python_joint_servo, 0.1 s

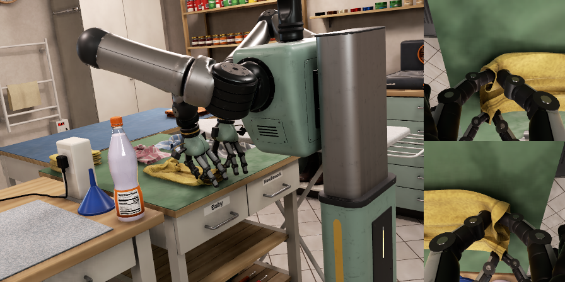R joints 118 25 -122 132 -49 -1 13, 394 -51 901, 9 20 -98, -100 2 -8, 1, tips 0 -11 146, 23 86 141, 0 7 148, -23 86 141. L joints 115 27 -119 132 -52 -1 12, 392 53 902, 8 -20 -98, 100 1 8, 0, tips 0 11 146, 23 -86 141, 0 -7 147, -23 -86 141. Torso joints 691. Base. Camera -607 1011 1347, 68 -70 -24, -73 -67 -10
right.servo_j([2.054, 0.440, -2.124, 2.304, -0.863, -0.016, 0.225])
right.gripper.move(0.001)
right.move_thumb(0.000, -0.011, 0.146)
right.move_index(0.023, 0.086, 0.141)
right.move_middle(0.000, 0.007, 0.148)
right.move_ring(-0.023, 0.086, 0.141)
left.servo_j([2.016, 0.469, -2.078, 2.305, -0.911, -0.016, 0.202])
left.gripper.move(0.000)
left.move_thumb(0.000, 0.011, 0.146)
left.move_index(0.023, -0.086, 0.141)
left.move_middle(0.000, -0.007, 0.147)
left.move_ring(-0.023, -0.086, 0.141)
torso.move(0.691)
base.move(0.000, 0.000, 0.000)

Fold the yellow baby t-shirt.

right.servo_j([2.060, 0.442, -2.119, 2.299, -0.866, -0.005, 0.223])
right.gripper.move(0.000)
right.move_thumb(0.000, -0.004, 0.143)
right.move_index(0.023, 0.086, 0.140)
right.move_middle(0.000, -0.002, 0.144)
right.move_ring(-0.023, 0.085, 0.142)
left.servo_j([2.023, 0.474, -2.074, 2.305, -0.914, -0.006, 0.199])
left.move_thumb(0.000, 0.004, 0.143)
left.move_middle(0.000, 0.003, 0.143)
